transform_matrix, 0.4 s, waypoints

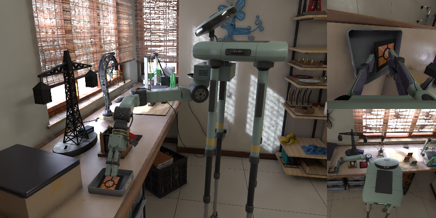R 373 707 828, -12 56 -82, -17 80 57, 35. Base. Camera -182 1475 1370, 38 -88 -29, -92 -39 -1
matrix: -0.978 -0.171 -0.117 0.373 -0.207 0.801 0.561 0.707 -0.002 0.573 -0.819 0.828; gripper: 0.035
base: 0.000 0.000 0.000

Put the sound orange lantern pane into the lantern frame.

matrix: -0.996 -0.057 -0.075 0.402 -0.088 0.840 0.536 0.616 0.033 0.540 -0.841 0.922
